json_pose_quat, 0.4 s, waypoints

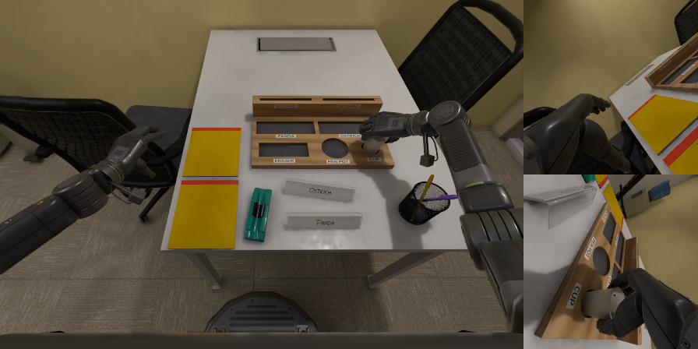R 617 -367 69, 47 -11 -88, 26 96 2, 52, tips 15 10 125, 21 77 126, 4 77 126, -13 72 122, -27 74 110. L 500 291 133, 56 -15 -82, -79 21 -58, 96, tips 15 12 123, 21 -106 124, 4 -106 125, -13 -107 122, -28 -104 102. Base. Head 0 54. Camera 73 0 656, 57 0 -82, 0 -100 0
{"right": {"position": [0.617, -0.367, 0.069], "rotation": [0.246, 0.130, 0.960, -0.024], "gripper": 0.052, "thumb": [0.015, 0.010, 0.125], "index": [0.021, 0.077, 0.126], "middle": [0.004, 0.077, 0.126], "ring": [-0.013, 0.072, 0.122], "little": [-0.027, 0.074, 0.110]}, "left": {"position": [0.500, 0.291, 0.133], "rotation": [0.183, -0.581, 0.756, -0.240], "gripper": 0.096, "thumb": [0.015, 0.012, 0.123], "index": [0.021, -0.106, 0.124], "middle": [0.004, -0.106, 0.125], "ring": [-0.013, -0.107, 0.122], "little": [-0.028, -0.104, 0.102]}, "base": [0.000, 0.000, 0.000], "head": [-0.001, 0.950]}

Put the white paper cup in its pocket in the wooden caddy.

{"right": {"position": [0.617, -0.367, 0.065], "rotation": [0.247, 0.130, 0.960, -0.028], "gripper": 0.035, "thumb": [0.015, 0.016, 0.124], "index": [0.021, 0.074, 0.125], "middle": [0.004, 0.074, 0.125], "ring": [-0.013, 0.070, 0.122], "little": [-0.027, 0.072, 0.110]}, "left": {"position": [0.500, 0.290, 0.134], "rotation": [0.184, -0.580, 0.756, -0.241]}, "base": [0.000, 0.001, 0.000], "head": [-0.005, 0.948]}
